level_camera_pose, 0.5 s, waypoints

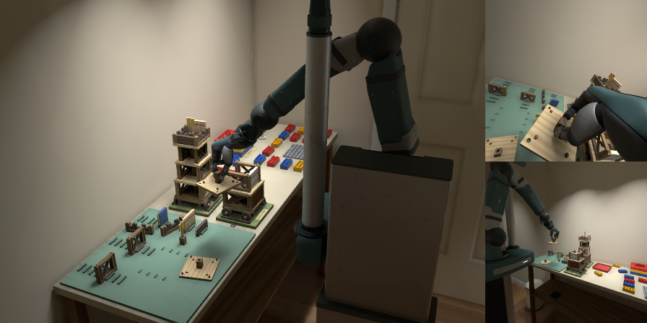R -92 668 1288, -24 96 -18, -66 -3 75, 3, tips 15 32 124, 16 56 126, 6 45 62. Base. Camera 931, -1 44 90, 100 3 0
R477667572476596482434497575003t500500500i500500500m500500500 B500500500

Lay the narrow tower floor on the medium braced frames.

R477667572476596482434497575000t501511497i502489497 B643511591
